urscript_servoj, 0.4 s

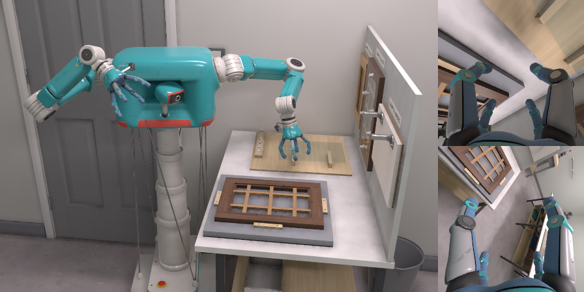R joints 66 42 -24 123 77 -84 87, 431 -62 1246, 41 67 -62, 91 -23 34, 126, tips 0 -73 123, 72 0 123, 0 72 123, -72 0 123. L joints -53 68 28 136 52 -77 10, 179 545 919, 14 24 -96, -97 21 -9, 83, tips 0 49 124, 48 0 123, 0 -48 123, -48 0 123. Torso joints 512. Base. Camera 1961 221 1769, -91 0 -41, 1 100 -1
servoj([1.1560, 0.7356, -0.4148, 2.1388, 1.3355, -1.4584, 1.5221]) # right
rq_move(0) # right
set_thumb([0.000, -0.073, 0.123]) # right
set_index([0.072, 0.000, 0.123]) # right
set_middle([0.000, 0.072, 0.123]) # right
set_ring([-0.072, 0.000, 0.123]) # right
servoj([-0.9199, 1.1927, 0.4841, 2.3661, 0.9144, -1.3457, 0.1789]) # left
rq_move(86) # left
set_thumb([0.000, 0.049, 0.124]) # left
set_index([0.048, 0.000, 0.123]) # left
set_middle([0.000, -0.048, 0.123]) # left
set_ring([-0.048, 0.000, 0.123]) # left
set_torso([0.512])
set_base([0.000, 0.000, 0.0000])

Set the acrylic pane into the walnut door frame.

servoj([-0.9793, 0.7871, 0.6962, 2.3717, 0.8486, -1.5409, 0.0472]) # left
set_index([0.049, 0.000, 0.123]) # left
set_middle([0.000, -0.049, 0.123]) # left
set_ring([-0.049, 0.000, 0.123]) # left
set_base([0.000, 0.000, -0.0001])
